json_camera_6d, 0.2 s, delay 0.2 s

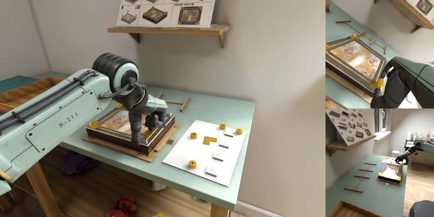R -46 81 594, 2 88 47, 46 -42 78, 22, tips 23 28 129, 23 84 130, 8 54 76, -14 52 68. Base. Camera 411, -3 -89 -46
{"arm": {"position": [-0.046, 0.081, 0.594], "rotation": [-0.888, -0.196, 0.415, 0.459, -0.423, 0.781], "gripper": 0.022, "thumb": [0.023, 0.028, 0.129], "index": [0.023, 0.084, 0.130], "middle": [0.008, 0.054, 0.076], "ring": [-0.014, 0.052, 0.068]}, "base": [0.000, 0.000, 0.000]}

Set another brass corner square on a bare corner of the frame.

{"arm": {"position": [-0.045, 0.086, 0.595], "rotation": [-0.880, -0.228, 0.416, 0.475, -0.425, 0.771], "gripper": 0.007, "thumb": [0.023, 0.036, 0.126], "index": [0.025, 0.075, 0.127], "middle": [0.009, 0.054, 0.076], "ring": [-0.014, 0.052, 0.068]}, "base": [0.000, 0.000, 0.000]}
